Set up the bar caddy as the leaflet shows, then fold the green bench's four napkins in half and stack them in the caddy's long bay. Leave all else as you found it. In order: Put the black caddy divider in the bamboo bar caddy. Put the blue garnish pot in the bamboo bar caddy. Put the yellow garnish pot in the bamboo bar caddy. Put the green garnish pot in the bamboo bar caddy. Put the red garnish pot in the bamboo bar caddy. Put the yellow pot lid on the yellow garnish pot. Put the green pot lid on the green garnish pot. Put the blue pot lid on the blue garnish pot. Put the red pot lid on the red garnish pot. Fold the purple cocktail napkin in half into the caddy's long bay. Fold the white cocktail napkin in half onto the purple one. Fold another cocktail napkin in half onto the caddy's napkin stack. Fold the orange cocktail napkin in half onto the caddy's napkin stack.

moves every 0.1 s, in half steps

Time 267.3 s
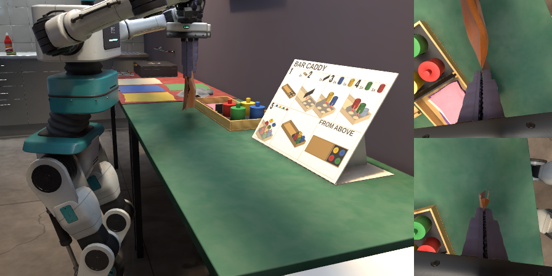C517 R479542555500600500400500508002e460484486 L482542602500600500400500508003e454493673

B500500576
R499500501501500499500 B500500576
B500500574
B500500569
B500500563
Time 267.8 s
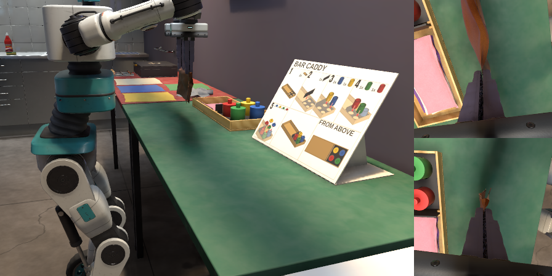C517 R478542588500600500403500477002e481484513 L467542633500600500403500477003e423493690

B500500555
R501500499 B500500546
B500500535
B500500524
R500500497 L501500499 B500500512
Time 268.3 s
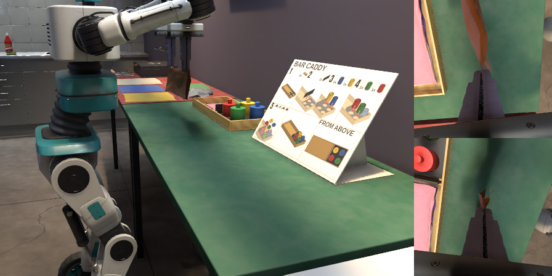C517 R475542604500600500408500461002e489484530 L456542646500600500408500461003e403493696

L503500497
hold
hold
hold
hold
hold
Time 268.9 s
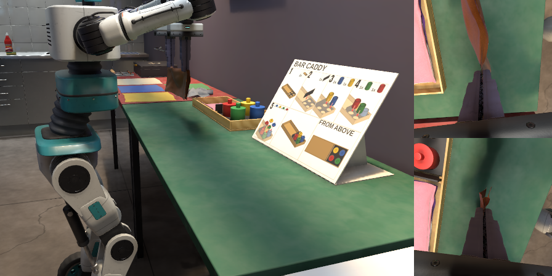C517 R474542604500600501408500461002e489484530 L456542646500600500408500461003e403493696

hold
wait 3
R511500508501500499500 L511500508501500499500
R521500518501502496500 L523500520501502496500
R531500528501502496500 L533502530501502496500
R538500532501502493500 L538502535501502493500
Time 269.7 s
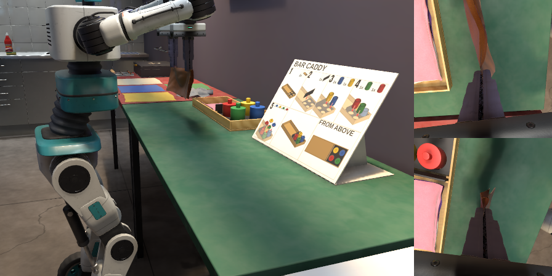C517 R479542607502600501408502462002e489484533 L461542650502600501408502462003e403494696

R543502534503502491500 L544502538503502491500
R543502537503502491500 L547500538503502491500
R544500538503502491500 L547500538503502491500
R545500537504502493500 L548500539503502491500
R547500535506502491500 L548502536504502493500
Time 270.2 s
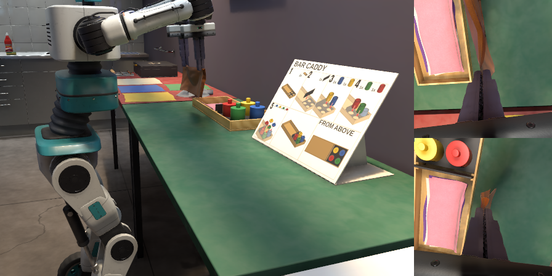C517 R491542617509600503407509464002e487484541 L473542661509600503407509464003e404495695

R550500532504502490500 L550502532506502491500e511494491
R550500529503502491500 L551500531504502490500
R551500528503502491500 L552500529503502491500
R551502525504502490500 L555502527503502491500
R552502524504502490500 L557502525504500490500
